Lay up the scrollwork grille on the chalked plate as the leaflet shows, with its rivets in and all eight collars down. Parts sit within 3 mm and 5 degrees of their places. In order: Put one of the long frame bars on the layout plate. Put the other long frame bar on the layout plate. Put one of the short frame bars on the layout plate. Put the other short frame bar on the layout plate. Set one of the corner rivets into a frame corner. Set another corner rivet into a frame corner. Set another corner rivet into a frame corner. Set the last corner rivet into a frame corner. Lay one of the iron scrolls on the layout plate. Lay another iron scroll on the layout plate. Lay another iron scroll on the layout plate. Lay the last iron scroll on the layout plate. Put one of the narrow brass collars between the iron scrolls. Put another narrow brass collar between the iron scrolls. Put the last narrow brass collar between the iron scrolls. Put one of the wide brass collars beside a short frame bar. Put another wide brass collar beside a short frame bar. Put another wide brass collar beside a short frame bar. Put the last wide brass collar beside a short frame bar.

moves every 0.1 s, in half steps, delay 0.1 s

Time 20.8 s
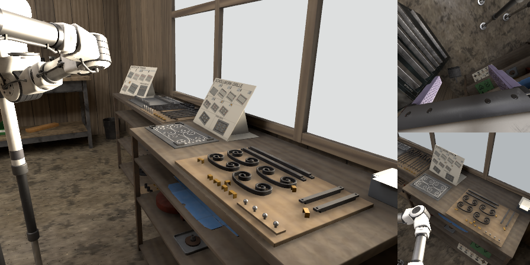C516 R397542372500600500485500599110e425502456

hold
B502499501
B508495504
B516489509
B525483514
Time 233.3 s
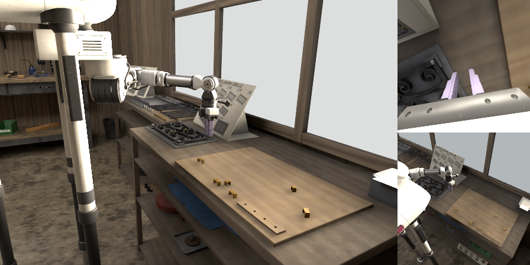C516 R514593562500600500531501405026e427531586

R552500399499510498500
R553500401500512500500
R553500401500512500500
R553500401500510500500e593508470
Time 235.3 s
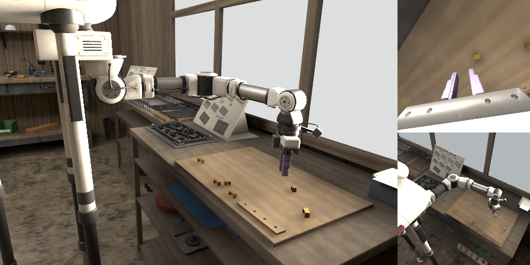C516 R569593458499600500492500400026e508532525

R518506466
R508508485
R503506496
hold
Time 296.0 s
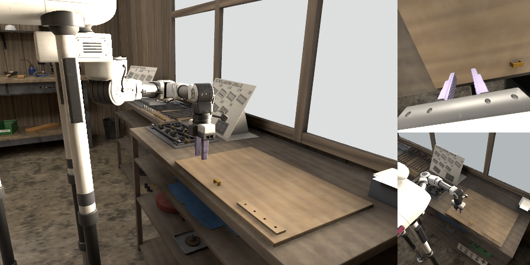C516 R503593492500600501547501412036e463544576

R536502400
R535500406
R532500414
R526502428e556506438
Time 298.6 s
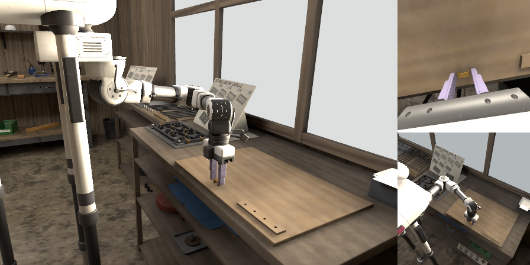C516 R515601461500600501547501412036e494547549

hold
hold
hold
hold
R500492500
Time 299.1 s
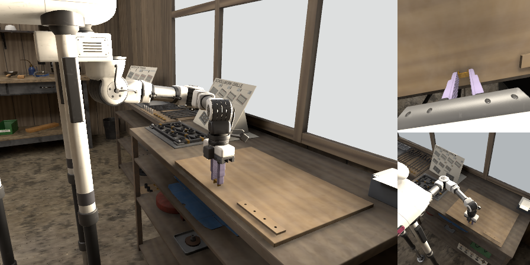C516 R515601461500600501547501412025e494547549

R498480501
R497462504
R496450513
R491454543
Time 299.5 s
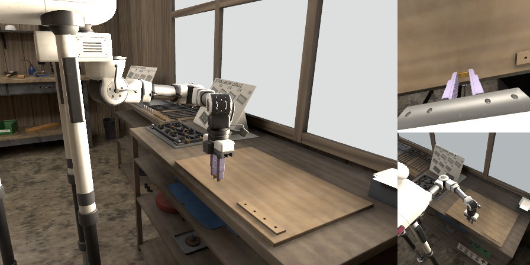C516 R514596462500600501547501412025e494545549

R483468572
R478482592e429500577
R473492601e415506580
R471498605e401508583
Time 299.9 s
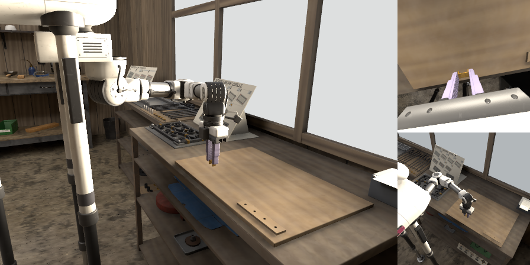C516 R511590477500600501547501412025e485542561

R474498606500500500500e395504572
R474500606e391504563
R474500606e383504558
R474500606
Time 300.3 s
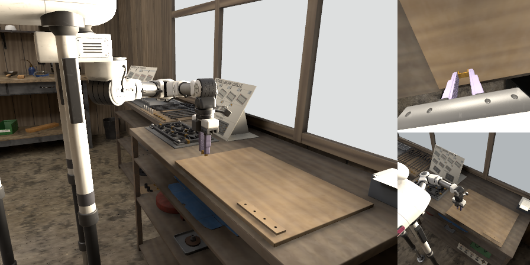C516 R505589500500600501547500412025e463543576

R474500606
R474500606
R474500606
R474500606e389484512
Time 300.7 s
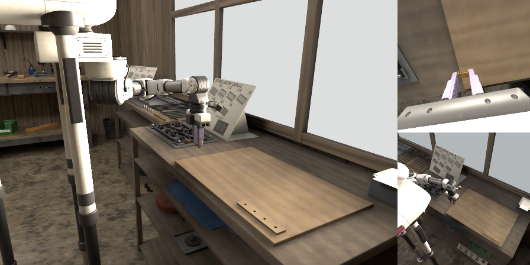C516 R499590522500600501547500412025e437543584

R474500606500498500500e395468505
R474498608e399470500
R474500608e410488495
R474500606
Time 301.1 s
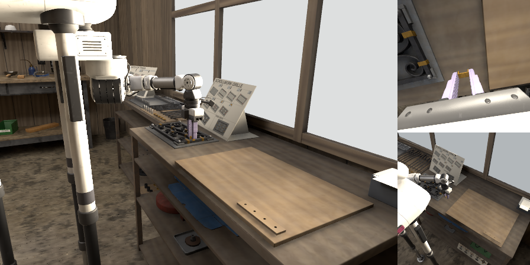C516 R493589545500600500548500412025e415539586

R474500606
R474498606
R474500606
R474500608
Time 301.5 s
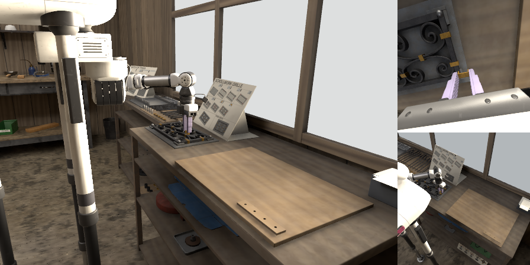C516 R488589567500600500548500412025e400538583

R474500608e468502490
R472500607e470504491
R474500606
R474500606
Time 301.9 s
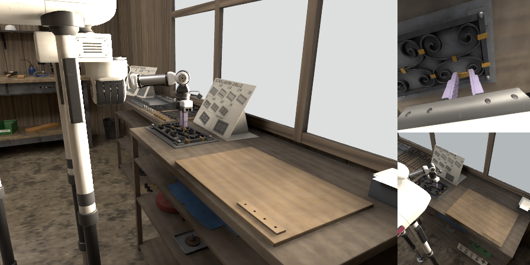C516 R482589590499600499548500412025e392538581

R474500606
R472500607
R473500609
R473500609503500501500
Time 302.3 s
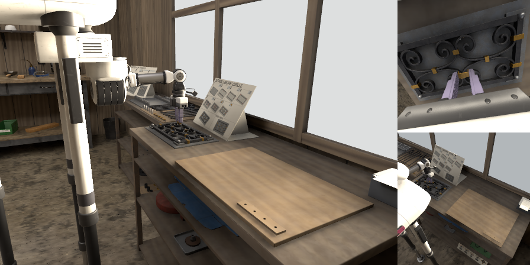C516 R476589612499600499548499412025e391537580

R474500606
R474500606
R474502606
R475508600
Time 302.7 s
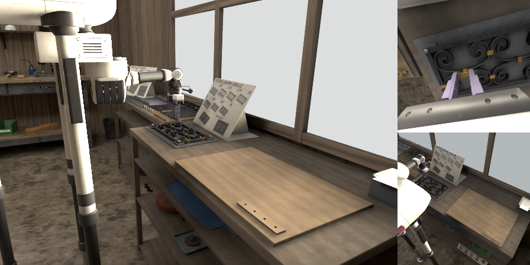C516 R470589634499600499548499412025e395535582

R479516590
R485526566
R491534543
R497530520
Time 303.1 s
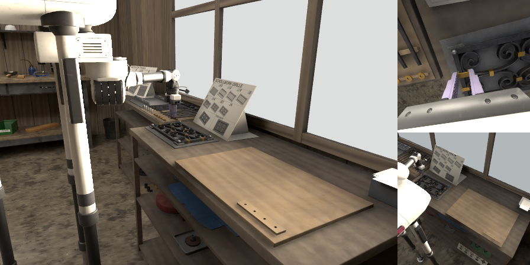C516 R466593651499600499548499412025e404536584

R499522507
R501512502
hold
R502502499
